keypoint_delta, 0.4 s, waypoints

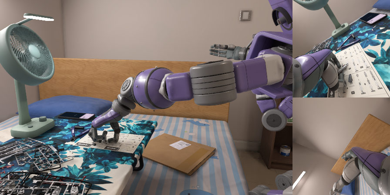R 341 25 1188, -97 -16 17, 15 12 98, 96, tips 15 -12 123, 21 106 124, 4 106 125, -13 107 122. L -141 347 742, 0 100 0, 100 0 -2, 10, tips 17 -29 106, 18 -64 107, 7 -43 74, -10 -40 66. Camera 563, 0 24 97, 100 -1 0

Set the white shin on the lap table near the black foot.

R499500500 L500503500496500500505500500t501497500i500502501m500500500r500500500
